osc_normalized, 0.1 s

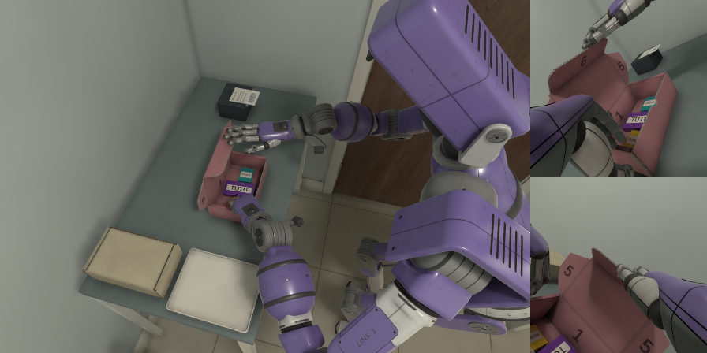R 549 -60 893, 48 21 -85, 73 44 52, 29, tips 55 104 74, 26 142 97, 4 153 102, -18 145 97. L 498 102 815, 22 -15 -96, -80 54 -27, 31, tips 15 -24 124, 21 -70 126, 4 -69 126, -13 -70 121. Base. Camera 269 489 1670, 23 -51 -83, -91 -41 -1

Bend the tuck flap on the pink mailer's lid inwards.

[-0.044, -0.149, 0.033, -0.035, 0.038, 0.093, 0.40, 0.000, 0.000, 0.000, 0.000, 0.000, 0.000, 0.000, 0.000, 0.000, 0.000, 0.000, 0.000, 0.051, 0.070, 0.080, -0.051, -0.065, -0.054, 0.35, 0.000, 0.000, 0.000, 0.000, 0.000, 0.000, 0.000, -0.006, -0.007, 0.000, 0.000, 0.000, 0.000, 0.000, 0.000]
